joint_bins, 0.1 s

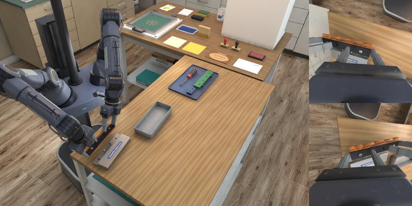R joints 33 40 35 85 -24 69 -10, 495 -244 71, -11 34 -93, -29 89 36, 66. L joints -44 46 -15 96 13 34 41, 450 -105 70, 12 -35 -93, -29 88 -36, 66. Torso joints 507. Camera 1221 -571 996, -53 53 -66, 71 71 1

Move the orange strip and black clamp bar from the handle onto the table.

131 126 127 135 128 122 127 150 127 128 129 133 129 122 128 151 128
